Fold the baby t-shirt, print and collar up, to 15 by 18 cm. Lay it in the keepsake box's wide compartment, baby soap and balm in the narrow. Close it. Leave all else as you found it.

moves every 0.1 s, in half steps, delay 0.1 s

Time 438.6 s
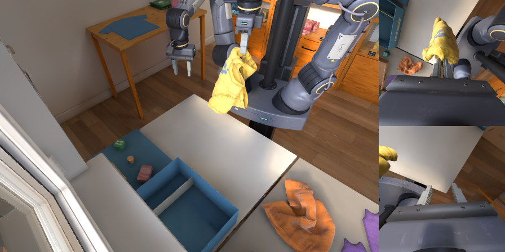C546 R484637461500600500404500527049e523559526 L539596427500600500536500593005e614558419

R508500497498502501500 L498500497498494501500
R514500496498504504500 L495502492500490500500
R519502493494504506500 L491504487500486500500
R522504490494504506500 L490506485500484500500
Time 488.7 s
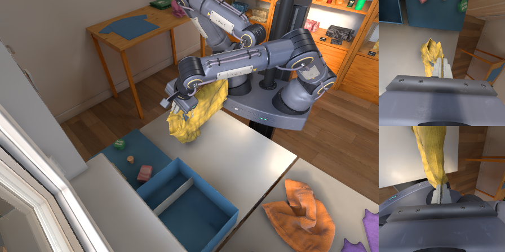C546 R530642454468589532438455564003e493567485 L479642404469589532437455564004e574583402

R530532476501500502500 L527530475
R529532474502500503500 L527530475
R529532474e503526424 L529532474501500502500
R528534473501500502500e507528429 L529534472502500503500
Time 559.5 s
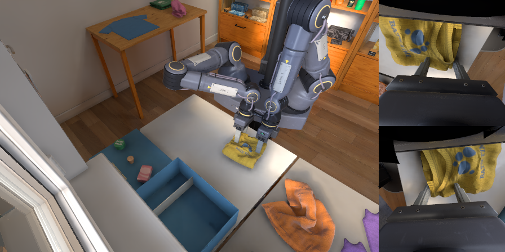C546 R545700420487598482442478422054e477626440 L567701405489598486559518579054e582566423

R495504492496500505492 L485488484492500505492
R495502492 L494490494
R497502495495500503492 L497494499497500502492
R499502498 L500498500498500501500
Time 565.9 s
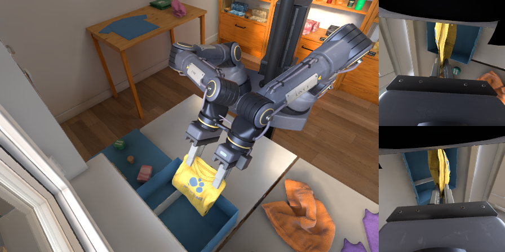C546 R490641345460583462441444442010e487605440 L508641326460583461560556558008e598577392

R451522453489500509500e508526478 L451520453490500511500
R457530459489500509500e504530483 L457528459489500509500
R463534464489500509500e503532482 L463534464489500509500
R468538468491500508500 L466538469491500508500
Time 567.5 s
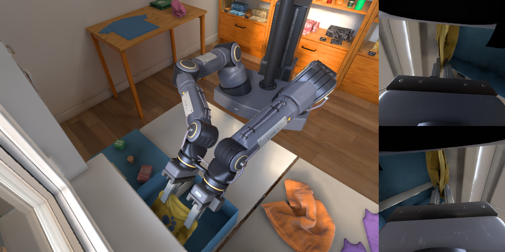C546 R472659326449571451449429450010e489619433 L490659308449571451551571549008e581598383

hold
hold
R501498502498500501500
hold
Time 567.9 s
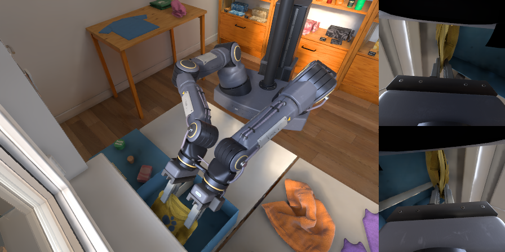C546 R472659326449571451449429450010e489619433 L490659308449571451551571549008e581598383

hold
hold
hold
hold
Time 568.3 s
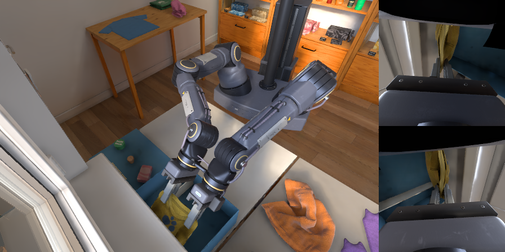C546 R472659326449571451450429451010e489619433 L490659308449571451551571549008e581598383

hold
hold
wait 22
R503504501 L502504499
R502512496 L502512496
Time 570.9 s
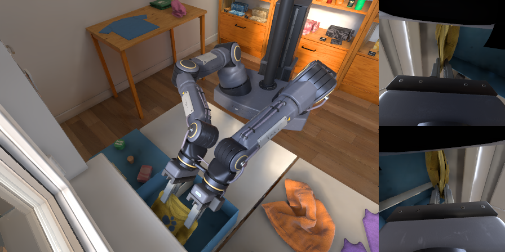C546 R472659326449571451450429451010e489619433 L490659308449571451551571549008e581598383

R501518494 L501518494
R501520494 L501520494
R502522496497500499500 L502524496498500501500
R502528496 L503528498
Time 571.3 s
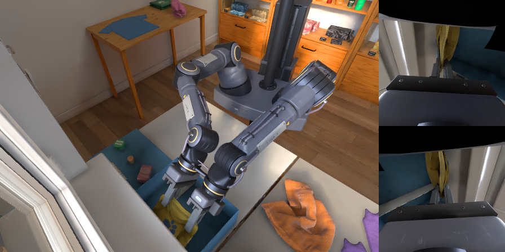C546 R472663325449571451449429451010e490621432 L490663306449571451551571549008e580601382

R502532499499500498500e500526493 L503532501500500500500
R501534502502500499500e502526492 L501532502502500499500
R502536503503500498500e502524496 L501536502503500498500
R502536503502500496500e503522493 L502536503503500498500
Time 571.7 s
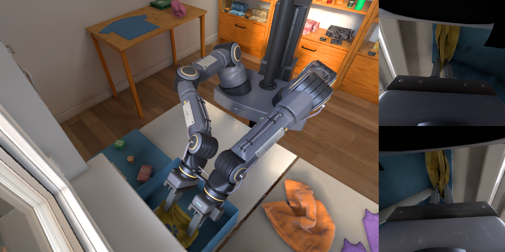C546 R472670324450572452448430450010e489625431 L490670306450572451551570550008e579604380

R505536508504500495500e500524496 L507538507504500495500
R510538512507500493500e502520496 L510536512506500491500
R515536516509500492500e502516496 L515538516508500490500
R519536519508500490500 L519536519509500492500
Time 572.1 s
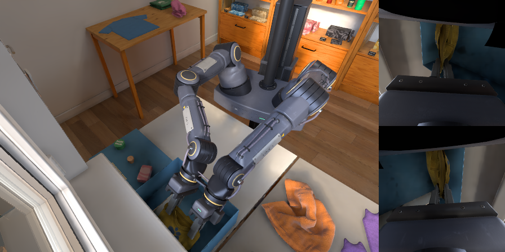C546 R473678326453576455446435447010e489629430 L491678307453576455555565553008e578607379

R520532520508500490500 L520532520509500492500
R519530519510500489500 L519528521510500489500
R519526519510500489500 L517526520510500489500
R516524518510500489500 L516522518511500491500
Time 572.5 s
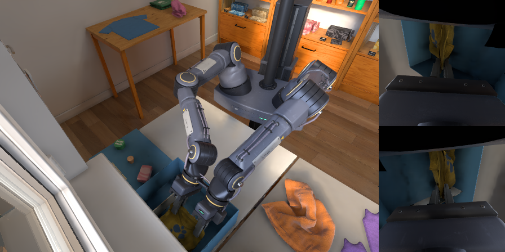C546 R477686329459582460441443443010e489631430 L495685311459582460559557557008e578609379

R515520516511500491500 L517522515509500492500
R515518516509500492500 L515518516508500490500
R515516516509500492500 L514518515508502490500
R513516516508502490500 L511514514507502493500
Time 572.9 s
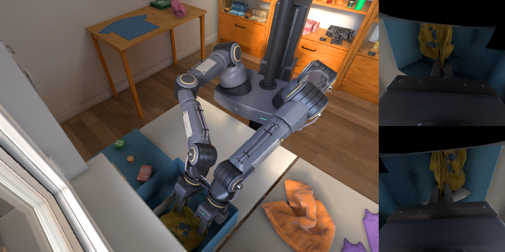C546 R480690332465587465438451439010e489632430 L498690314465587466562549561008e578610378

R512512511507502493500 L512514511507500493500
R511510510506500494500 L512510511507500493500
R508508509504500495500 L509508511506500494500
R506508510504500495500 L508506509504500495500
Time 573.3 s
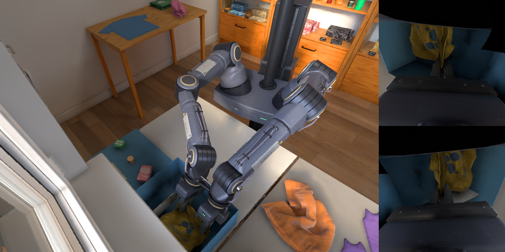C546 R483693334469590470435457437010e489634430 L500693316469590471565543563008e578612378

L504504507
hold
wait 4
L503496501
hold
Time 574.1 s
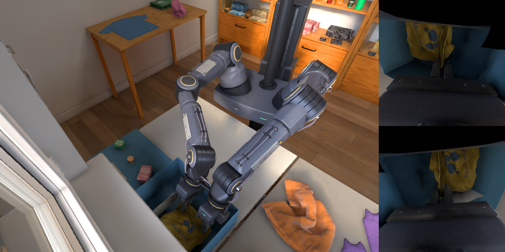C546 R483694335471591471434459437010e489634430 L501694317470591472566541563008e577612378

hold
hold
R504494507502500499500 L504494507502500499500
R506488510503500498500 L508490512502500496500
R508484512 L509486513
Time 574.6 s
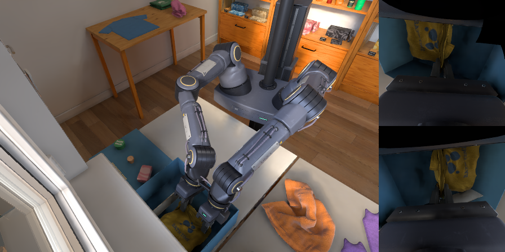C546 R483694335471591472434459437010e489634430 L501694317470591472566541563008e578612378

R506486510502500496500e498504501 L508486512501498497500
R504490509 L504490507502498499500
hold
hold
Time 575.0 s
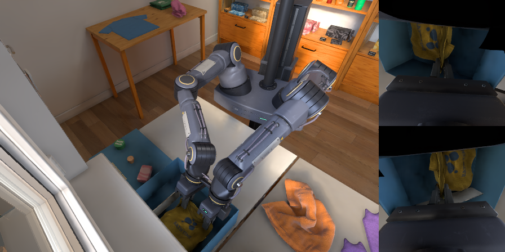C546 R484692337473592473434462436010e488634430 L502691319472592473566539564008e578609379

hold
R501498502498500501540 L502498503500500500540
R501498502498500501540 L502498503500500500540
R501498502500500500540 L502498503500500500540
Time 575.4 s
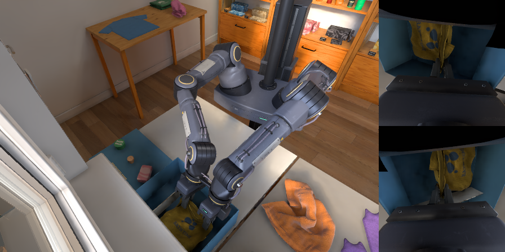C546 R484691337472592472434461436010e488633431 L502691319472592473566539565013e578609378

R501498502502500499540 L501498502500500500540
R501500502500500500538 L501498502500500500533
hold
hold
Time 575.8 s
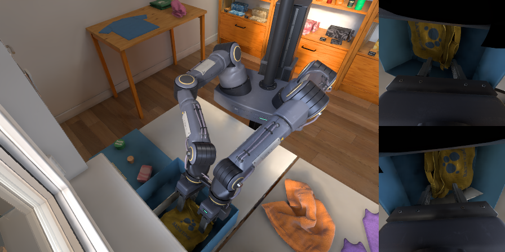C546 R484692337472592473434461436058e488633430 L502691319472592473566539565055e578609378

hold
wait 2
R502496503
R503488505 L505490504
R507480507 L509480506
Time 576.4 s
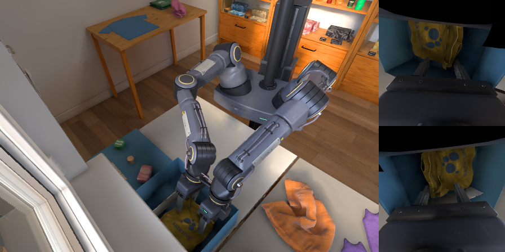C546 R485691337472592473434461436060e488633431 L502691319472592473566539565060e578609378

R509470511501500502500 L511466510
R513462513 L513460513500502500500
R515454516 L515454516
R518452517502500499500 L519452519501502497500
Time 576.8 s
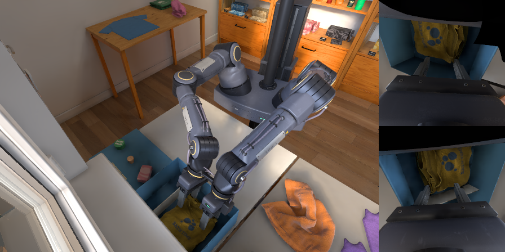C546 R486685339471592473434461436060e487630431 L505685321472592473566539564060e581604379

R514450517502500496500 L515450516502500496500
R510450515506500494500e504484502 L514450510506500494500
R496456519507500493500 L513458501507500493500
R486462526509500492500 L514462496509500492500
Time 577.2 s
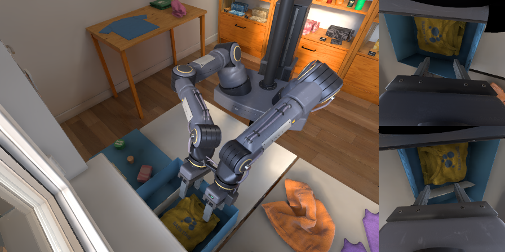C546 R489675342474593476433464435060e486624433 L508675323475594476568535565060e584597381

R479468530506500491500 L515468493509500492500
R481476529507500493500 L515476493507500493500
R486486519 L509486496
R495492508
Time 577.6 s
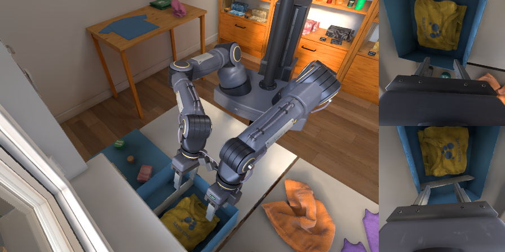C546 R485669348479596481431472433060e484621436 L510669321480596481569528567060e583599381

R502498503
hold
R499498503500500500533 L504498502
R492494510501496497500 L509492503
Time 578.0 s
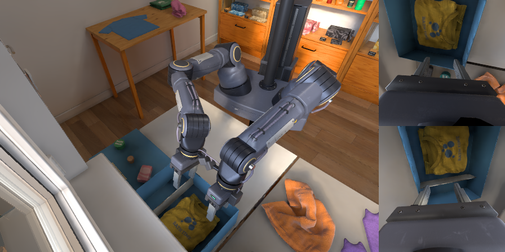C546 R484669348479596481431472433060e483620436 L511669321480596481569528567060e583599381

R481490522501490497500 L517484504504500502500
R469488534502486496500 L522478505505500504500
R463486538502482496500e464500533 L529474505506500506500
R456488543504480495500e462506537 L535470506507498507500
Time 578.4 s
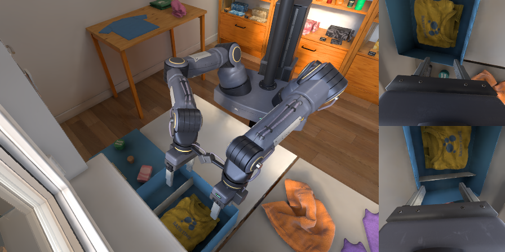C546 R480667352483597481436474428093e479619440 L514666321478596483569527567060e586597381

R449490547505478497500e462504541 L542472506508498509500
R448496548505476497500e465502542 L547476506510500508500
R441500550505474497500e465506542 L554476503511500510500
R442504547505474497500e471508536 L556478502514500510500
